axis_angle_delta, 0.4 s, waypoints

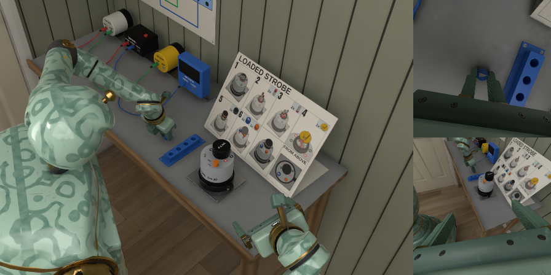R 459 -114 326, 4 85 -53, 96 12 26, 110. L 408 479 18, 28 15 -95, 50 -86 1, 21. Base. Camera 127 -622 1186, 25 64 -72, 94 -35 1

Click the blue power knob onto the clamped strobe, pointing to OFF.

right position: 0.0 0.0 0.0
left position: 0.2 -0.6 1.7; rotation: -0.06 0.06 -1.00 0.2; gripper: 1.0
base: 0.0 0.0 0.0
